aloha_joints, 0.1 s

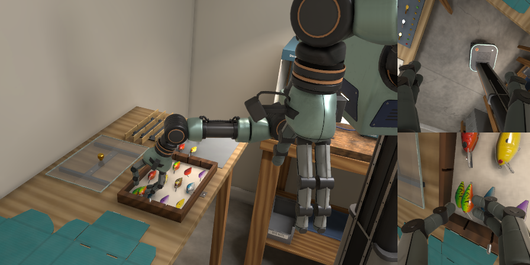R joints 5 0 84 -6 -66 -164, 541 -262 39, 40 -10 -91, -88 22 -42, 25, tips 0 -22 145, 12 20 146, -12 21 147. L joints 12 117 140 -63 78 -46, 313 327 461, 0 0 -100, 0 -100 0, 126, tips 0 75 145, 12 -74 147, -12 -74 147. Torso joints 934. Base. Camera 504 750 763, -11 -88 -46, -99 9 7
[0.202, 2.039, 2.440, -1.106, 1.362, -0.800, 1.00, 0.000, 0.075, 0.145, 0.012, -0.074, 0.147, -0.012, -0.074, 0.147, 0.096, 0.005, 1.469, -0.103, -1.147, -2.870, 0.20, 0.000, -0.022, 0.145, 0.012, 0.020, 0.146, -0.012, 0.021, 0.147, 0.934, 0.000, 0.000, 0.000]

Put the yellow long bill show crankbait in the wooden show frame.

[0.196, 2.046, 2.437, -1.104, 1.354, -0.804, 1.00, 0.000, 0.075, 0.145, 0.012, -0.074, 0.147, -0.012, -0.074, 0.147, 0.074, 0.005, 1.480, -0.111, -1.085, -2.892, 0.20, 0.000, -0.021, 0.145, 0.012, 0.021, 0.146, -0.012, 0.021, 0.147, 0.934, 0.000, 0.000, 0.000]
